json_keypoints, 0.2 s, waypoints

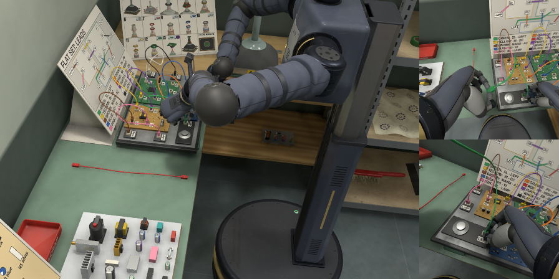R 425 -76 825, 5 34 -94, 100 -6 3, 0, tips 15 37 124, 16 54 125, 6 45 63, -10 42 57, -22 42 51. L 437 78 956, -15 -52 -84, -94 -20 29, 1, tips 18 -34 106, 18 -57 107, 7 -45 62, -10 -43 56, -22 -42 51. Base. Camera 308 1279 1899, 1 -76 -65, -99 -8 7
{"right": {"points": [419.2, -116.7, 937.9, 415.0, -75.4, 824.9, 435.0, -76.5, 825.5], "thumb": [15.1, 36.6, 123.7], "index": [16.4, 53.7, 124.9], "middle": [6.4, 45.0, 63.5], "ring": [-10.3, 42.5, 56.6], "little": [-22.1, 41.7, 50.9]}, "left": {"points": [455.1, 140.0, 1057.6, 427.1, 75.7, 959.6, 447.2, 80.1, 953.4], "thumb": [17.6, -34.3, 106.4], "index": [18.5, -56.9, 107.4], "middle": [6.5, -44.8, 62.3], "ring": [-10.5, -43.0, 55.9], "little": [-22.1, -42.2, 50.8]}, "base": [0.0, 0.0, 0.000]}

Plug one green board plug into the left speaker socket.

{"right": {"points": [419.8, -117.4, 934.2, 407.8, -75.9, 821.0, 441.1, -77.5, 821.8], "thumb": [15.1, 27.3, 124.4], "index": [15.1, 67.9, 125.4], "middle": [6.5, 42.9, 72.7], "ring": [-10.2, 40.4, 65.7], "little": [-20.9, 38.7, 59.5]}, "left": {"points": [455.3, 139.9, 1058.0, 428.6, 75.6, 959.7, 447.2, 79.9, 953.9], "thumb": [17.8, -40.0, 103.8], "index": [19.5, -50.8, 104.1], "middle": [6.6, -44.8, 62.3], "ring": [-10.7, -43.2, 55.8], "little": [-21.3, -41.3, 51.3]}, "base": [0.0, -0.1, 0.000]}
